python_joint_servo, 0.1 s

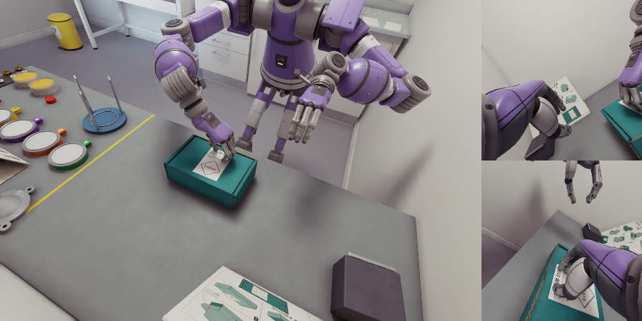R joints 109 20 -81 64 109 -64 -50, 587 13 889, -4 3 -100, 6 100 3, 29, tips 16 28 123, 21 71 125, 4 72 124, -13 74 121. L joints 75 63 -46 137 14 -73 67, 545 206 1008, 57 0 -82, -82 -1 -57, 30, tips 15 -24 124, 21 -69 126, 4 -69 125, -13 -70 121. Torso joints 377. Base. Camera 1008 247 1378, -63 -25 -74, -44 89 8
right.servo_j([1.910, 0.355, -1.420, 1.117, 1.903, -1.123, -0.866])
right.gripper.move(0.029)
right.move_thumb(0.016, 0.028, 0.123)
right.move_index(0.021, 0.071, 0.125)
right.move_middle(0.004, 0.072, 0.124)
right.move_ring(-0.013, 0.074, 0.121)
left.servo_j([1.316, 1.095, -0.806, 2.389, 0.240, -1.269, 1.169])
left.gripper.move(0.030)
left.move_thumb(0.015, -0.024, 0.124)
left.move_index(0.021, -0.069, 0.126)
left.move_middle(0.004, -0.069, 0.125)
left.move_ring(-0.013, -0.070, 0.121)
torso.move(0.377)
base.move(0.000, 0.000, 0.000)

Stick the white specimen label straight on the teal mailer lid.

right.servo_j([1.906, 0.353, -1.426, 1.113, 1.896, -1.122, -0.864])
right.gripper.move(0.038)
right.move_thumb(0.015, 0.020, 0.124)
right.move_index(0.021, 0.072, 0.126)
right.move_middle(0.004, 0.073, 0.125)
left.servo_j([1.317, 1.093, -0.806, 2.386, 0.240, -1.268, 1.167])
left.move_thumb(0.015, -0.025, 0.125)
left.move_index(0.021, -0.069, 0.125)
